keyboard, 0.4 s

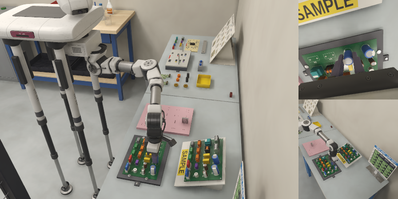R -7 916 818, 0 100 0, -24 0 -97, 24. Base. Camera 952, -2 58 81, 100 4 0

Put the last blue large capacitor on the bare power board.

> d1 f2 x8
